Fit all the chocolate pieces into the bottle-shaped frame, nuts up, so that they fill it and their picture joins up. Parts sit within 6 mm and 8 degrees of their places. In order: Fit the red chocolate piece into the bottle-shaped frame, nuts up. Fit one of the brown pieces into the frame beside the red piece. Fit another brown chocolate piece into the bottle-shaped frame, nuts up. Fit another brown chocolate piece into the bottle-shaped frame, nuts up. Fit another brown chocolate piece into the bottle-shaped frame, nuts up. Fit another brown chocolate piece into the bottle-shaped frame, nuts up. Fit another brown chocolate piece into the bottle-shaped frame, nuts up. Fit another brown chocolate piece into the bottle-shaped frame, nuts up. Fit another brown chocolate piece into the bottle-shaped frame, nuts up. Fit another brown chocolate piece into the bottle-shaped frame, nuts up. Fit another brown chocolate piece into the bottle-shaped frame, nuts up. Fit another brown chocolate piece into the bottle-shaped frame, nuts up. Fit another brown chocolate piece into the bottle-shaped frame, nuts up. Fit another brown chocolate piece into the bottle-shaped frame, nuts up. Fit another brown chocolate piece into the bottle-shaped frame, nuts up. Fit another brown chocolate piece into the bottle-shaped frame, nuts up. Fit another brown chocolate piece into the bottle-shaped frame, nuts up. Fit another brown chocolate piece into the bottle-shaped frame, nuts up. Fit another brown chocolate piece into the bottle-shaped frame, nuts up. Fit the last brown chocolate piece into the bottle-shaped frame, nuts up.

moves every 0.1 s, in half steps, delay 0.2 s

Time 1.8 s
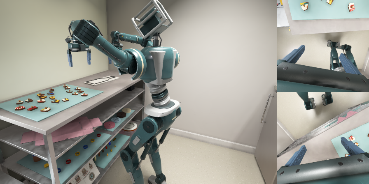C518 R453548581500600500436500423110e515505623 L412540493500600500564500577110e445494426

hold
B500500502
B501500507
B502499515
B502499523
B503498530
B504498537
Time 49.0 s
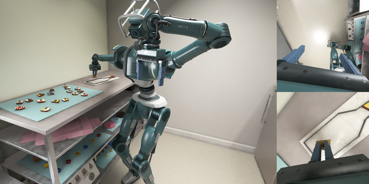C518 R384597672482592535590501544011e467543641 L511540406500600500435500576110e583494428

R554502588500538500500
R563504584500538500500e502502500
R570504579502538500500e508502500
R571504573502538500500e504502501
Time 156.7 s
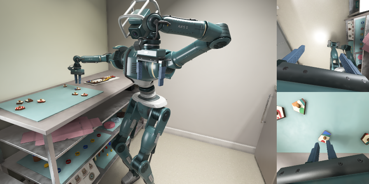C518 R360600595498599490403501526022e427543632 L511540406500600500435500576110e583494428

R452502403495524503500
R450502402495524503500
R450502402498526502500
R452502403496526501500
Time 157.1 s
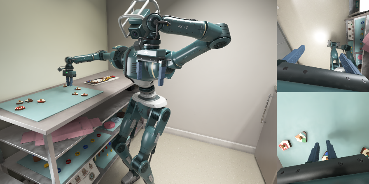C518 R349600574495599487410501543022e412536622 L511540406500600500435500576110e583494428

R452504403495524503500e442468423
R452504405497524504500
R450500402497526504500
R452506403497526504500
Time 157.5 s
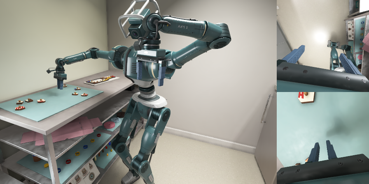C518 R338601553491599486420501559022e398529606 L511540406500600500435500576110e583494428

R452506403497524504500
R455506409497522504500
R461506421497520504500
R471508441497516504500
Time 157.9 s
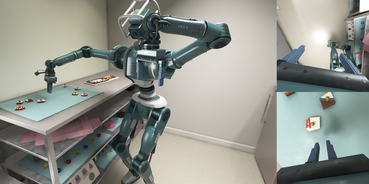C518 R328602533487598487432501573022e389528585 L511540406500600500435500576110e583494428

R481510462498510502500
R489510482
R495504493500502502500
hold
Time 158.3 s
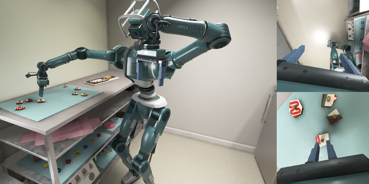C518 R322604522485598487440501580022e386530574 L511540406500600500435500576110e583494428

hold
hold
hold
R500512500
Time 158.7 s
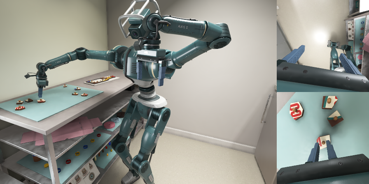C518 R322604521484598487440501580022e386530575 L511540406500600500435500576110e583494428

R500524500
R500530500
R500526500
R500518500
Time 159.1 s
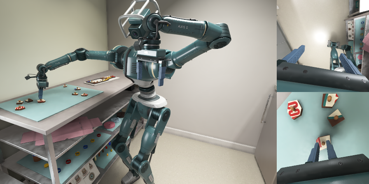C518 R322608521484598487440501580022e386532574 L511540406500600500435500576110e583494428

R500510500
hold
hold
R500500500500500500487
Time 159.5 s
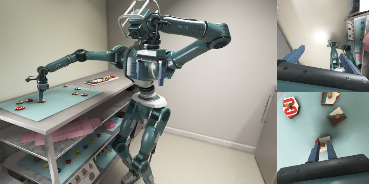C518 R322611521484598487440501580022e386533573 L511540406500600500435500576110e583494428

hold
hold
hold
hold
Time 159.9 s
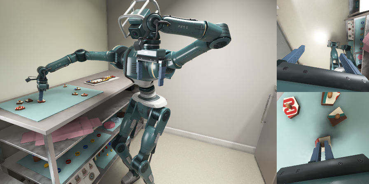C518 R322611521484598487440501580011e386533573 L511540406500600500435500576110e583494428

hold
R500482502
R502462502
R505448507e501468515
R507448516500504500500
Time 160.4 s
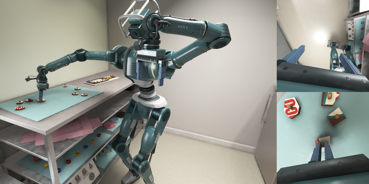C518 R322607522484598487440501580011e386531574 L511540406500600500435500576110e583494428

R515462540500508500500
R526478562500512500500
R535488582500516500500
R541494594500518498500
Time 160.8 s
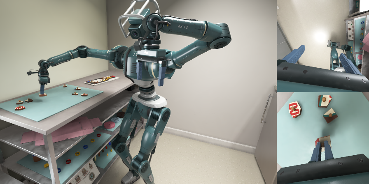C518 R325599529483598488445501583011e389526585 L511540406500600500435500576110e583493428

R541496600500518498500e543520602
R541496600500518500500
R541496600500520500500
R543496600500520498500
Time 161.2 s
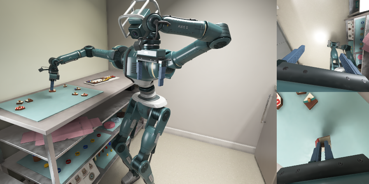C518 R334598550482598490456501590011e398529606 L511540406500600500435500576110e583494428

R543496600500518498500
R541496600500518498500
R541498600502520500500
R543498600502520500500e573542553
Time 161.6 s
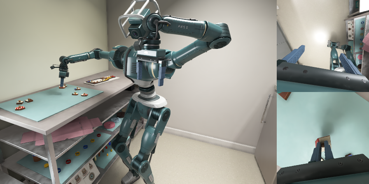C518 R344596571481598492470501595011e412536623 L511540406500600500435500576110e583494428

R543498600500520498500e578544548
R542498598500518498500e576538539
R541500600500518500500e575530533
R543500600500520500500e574530527
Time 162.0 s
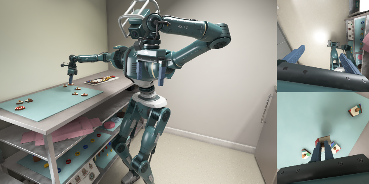C518 R353596592480598496484501599011e429545633 L511540406500600500435500576110e583494428

R543500600500520498500e573524523
R542500598500518500500e568518518
R541502600502518500500e567516513
R543502600502520500500e561512510
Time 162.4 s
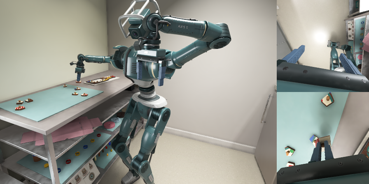C518 R363596613479598498498501600011e445550637 L511540406500600500435500576110e583494428

R543502600500520498500e558508507
R543504600500520498500e554508505
R539504600500518500500e546504503
R539504602500518500500e540502502
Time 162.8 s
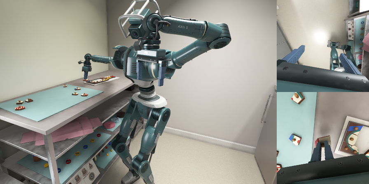C518 R372596635480598501512501599011e458553639 L511540406500600500435500576110e583493428

R539502602500520500500e535500501
R537504601502520500500e524498501
R535504603502520500500e516496501
R537506601500518500500e510496502
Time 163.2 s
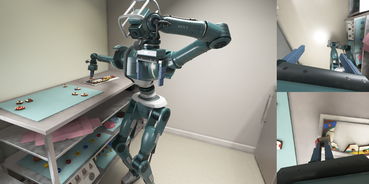C518 R381597656480598504526501596011e465553639 L511540406500600500435500576110e583493428

R541504600500518500500e508494502
R546504595502518500500e508494502
R544504584502518500500e506494501
R537506569500516500500e502496500
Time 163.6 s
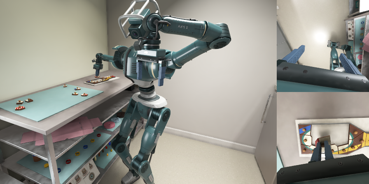C518 R390598678480598507539501592011e467552639 L511539406500600500435500576110e583493428

R526508546500510500500
R515516527502504498500
R508528512502502498500
R501534504
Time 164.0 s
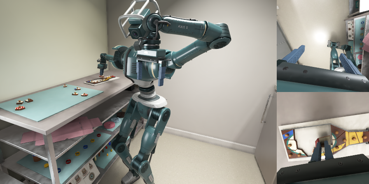C518 R396600688481598508546501589011e467551639 L511540406500600500435500576110e583494428

R500526500
hold
R500502500
R500500500
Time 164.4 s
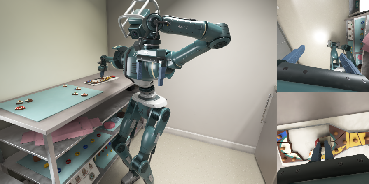C518 R396606689482598509547501588011e467553639 L511540406500600500435500576110e583494428

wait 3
R500502500
R498506500
R498510500
R500512500
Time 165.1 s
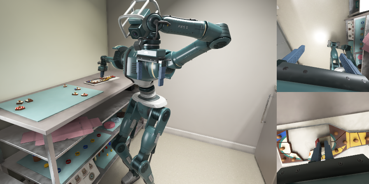C518 R396606689482598509547501588011e467553639 L511540406500600500435500576110e583494428

R500510500
R500510500
R502508500
R504508501
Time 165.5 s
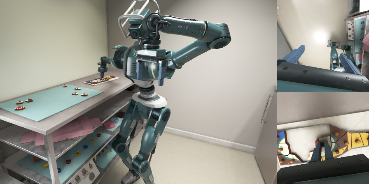C518 R396609689482598509547501588011e466554639 L511540406500600500435500576110e583494428

R504506501
R502504500
hold
hold
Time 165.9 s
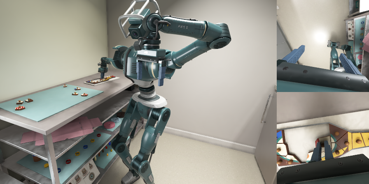C518 R397610689482598509547501588011e467555638 L511540406500600500435500576110e583494428

hold
R500500500500500502511
hold
hold
hold
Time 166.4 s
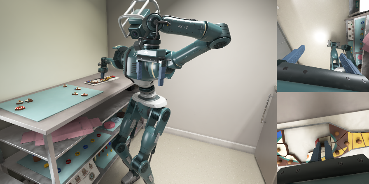C518 R397610689481598509547501588021e467555638 L511540406500600500435500576110e583494428

R498496500
R498486498
R499476496500502500500
R496470491500504498500e502494500
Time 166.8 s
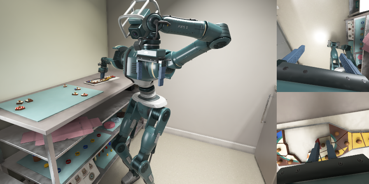C518 R396609689481598509547501588022e467554638 L511540406500600500435500576110e583494428

R486470479500510498500
R471480460498518498500
R461488441498524498500
R452492425497530495500e478502500
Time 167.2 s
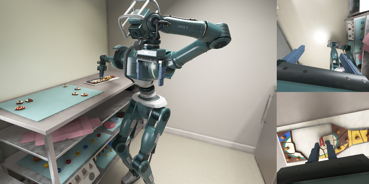C518 R393603684482598510553501585022e467553639 L512540406500600500435500576110e583494428

R445492416497536495500e466508497
R442494413497538495500
R444494413496536497500
R444494413496536497500
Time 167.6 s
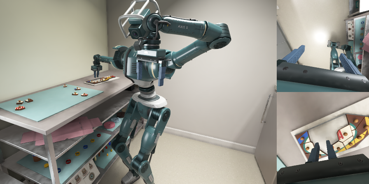C518 R382601667488599512572500569022e460553639 L511540406500600500435500576110e583494428

R444496413495538497500e441504490
R444498413495538497500e435504487
R444498413495536497500e434496485
R444498411496536497500e432490482
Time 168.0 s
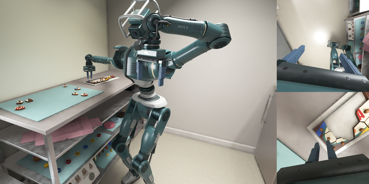C518 R370601649494599511588500547022e448553637 L511540406500600500435500576110e583494428

R444498413496536499500e433488481
R442500413494536499500e431484476
R444500413494538499500e430480472
R444502413494538501500
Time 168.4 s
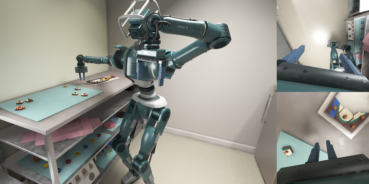C518 R357600630498600509597500522022e433551633 L511540406500600500435500576110e583494428

R444502413494536501500
R444502413496536501500
R442502413496536501500
R444504413496536501500
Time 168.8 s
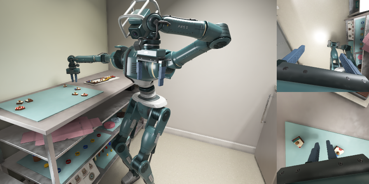C518 R345601612500600506600500495022e418542626 L511540406500600500435500576110e583494428

R444506413494536501500
R444506413493536503500e437470428 Le500500500
R445506418495536503500e445490430
R454508426496532501500
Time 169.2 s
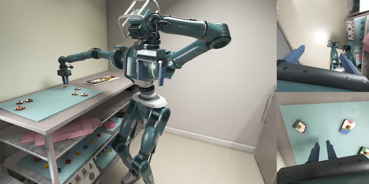C518 R332602594501600502595500469022e403532613 L511540406500600500435500576110e583494428

R463504440496524501500
R477502463498514502500
R487502481500508502500
hold
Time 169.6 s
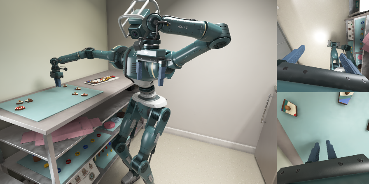C518 R324603581501600499588499452022e395531601 L511540406500600500435500576110e583494428

hold
hold
hold
hold
B505503500
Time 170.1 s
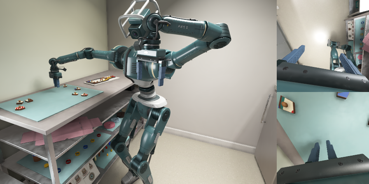C518 R324603580500600500587500451022e395531600 L511540406500600500435500576110e583494428

B515508500
B528513500
R497500493 B539518500
R497500495500500500500 B547523500
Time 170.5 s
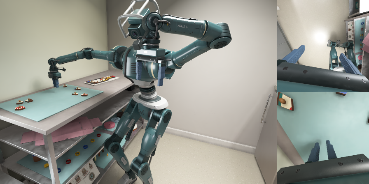C518 R322603575500600499587500451022e392531594 L509539401500600500435500576110e580494422

B553527500
B557529501
B557529501
B556527500
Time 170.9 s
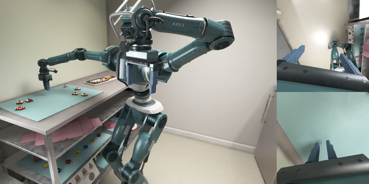C518 R312603552500600499587500451022e383531571 L500540378500600500435500576110e571494399

B551525500
B545522500
R502500502 B536518500
B525512500
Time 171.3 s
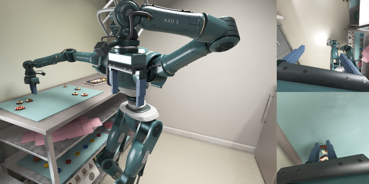C518 R302603528500600499587500451022e373531548 L490540354500600501434500576110e561494377

B513506500
hold
hold
hold
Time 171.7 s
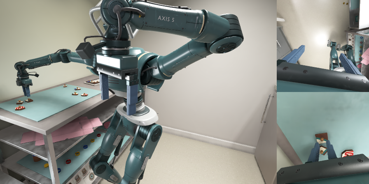C518 R299603521500600499587500451022e370531541 L487540347500600501435500576110e558494369

hold
hold
hold
hold
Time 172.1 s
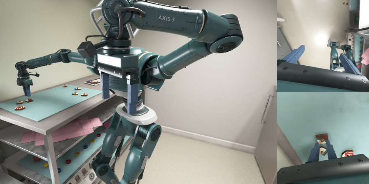C518 R299603522500600499587500451022e370531542 L487540348500600500435500576110e558494370

R500514502
R500528502
R500536502
R498532502
R500522502
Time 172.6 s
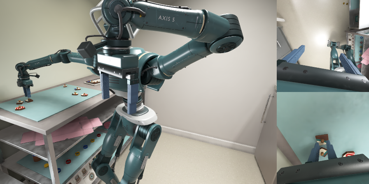C518 R299607522500600499587500451022e369533540 L487540348500600500435500576110e558494369

R500512500
hold
hold
R500500500500500500487
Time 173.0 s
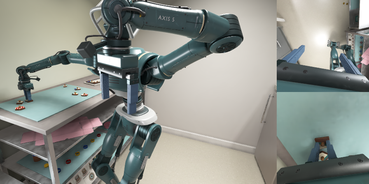C518 R299611522500600499587500451022e369534539 L487540348500600500435500576110e558494369

hold
hold
hold
hold
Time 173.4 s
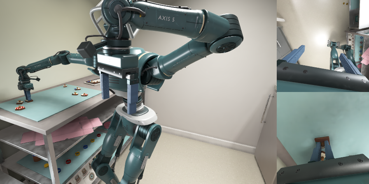C518 R299611522500600499587500451011e369534539 L487540348500600500435500576110e558494369

hold
R500482500
R502462502
R505450505500496500500
R509450514500492500500
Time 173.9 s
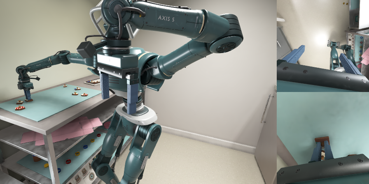C518 R299607522500600499587500451011e369533541 L487540348500600500435500576110e558494369

R517460530500484500500
R527476548500476500500
R538486565500468500500
R544492576500464500500
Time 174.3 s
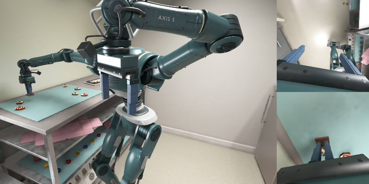C518 R303599528499600499592500461011e374531549 L487540348500600500435500576110e558494369

R547494581500462498500
R548494579500460498500
R548494579500460500500
R548496579500460500500
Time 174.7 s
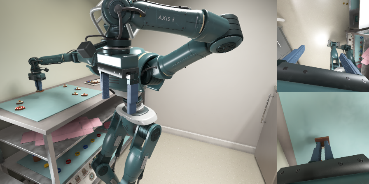C518 R313597544500600499599500488011e386535562 L487540348500600500435500576110e558494369

R548498579500460500500e551532539
R548498579500460498500
R548500579500460498500
R548500579500460500500
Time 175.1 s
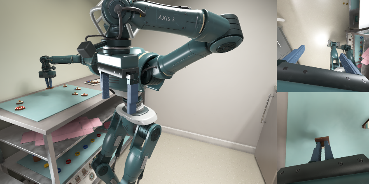C518 R323596561500600499598500518011e398541571 L487540348500600500435500576110e558493369

R548500579500460500500
R548502579500460500500e545514521
R545504580500460500500e544514517
R545504580500460500500e542510514
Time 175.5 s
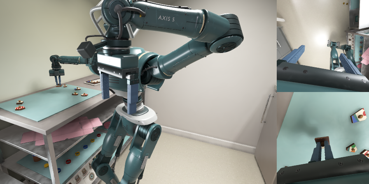C518 R334597578500600499589501546011e409544576 L487540348500600500434500576110e558494369

R548504579500460500500e538504514
R548506579502460500500e534502513
R548508579502460500500e533500511
R546508576500462500500e529498508
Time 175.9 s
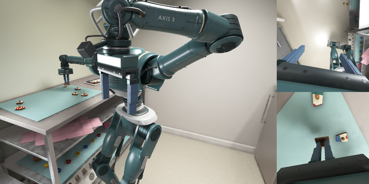C518 R344598595500600499572501570011e417546579 L487540348500600500435500576110e558494369

R541506569500466500500e521498506
R533504558500470500500
R523504539500478500500
R514504523500488500500
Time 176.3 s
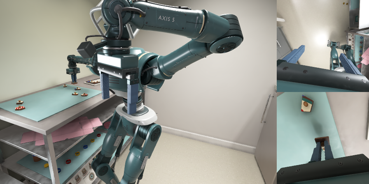C518 R353599609500600499552501585011e422545580 L487540348500600500435500576110e558494370

R506502509
R502500502502498500500
hold
hold
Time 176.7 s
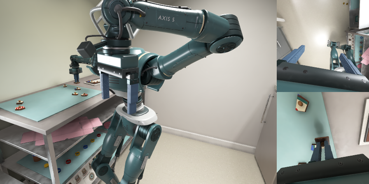C518 R355600612500600499547501588011e423545580 L487540348500600500435500576110e558494370

B499499500
B495497500
B487493500
B477488500
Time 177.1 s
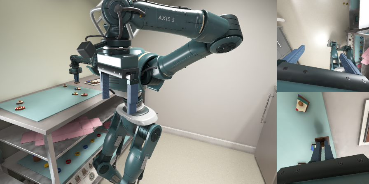C518 R355599613500600500547500588011e423545581 L487540348500600500435500576110e558494370

B467484500
B458479500
R502500502 B452475499
B447472499
